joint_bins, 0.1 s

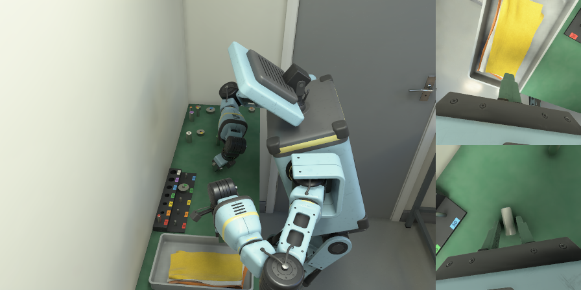R joints 95 38 -106 135 -135 106 -37, 357 -201 19, 36 -34 -87, -67 -74 0, 34. L joints 105 78 -80 142 -87 94 -106, 304 309 152, 0 0 -100, 17 -99 0, 0. Torso joints 455. Base. Camera 244 1122 1148, 7 -79 -60, -100 -9 0

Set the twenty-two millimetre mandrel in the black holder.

129 132 131 128 132 123 124 79 128 128 128 128 128 128 128 0 128 128 128 128
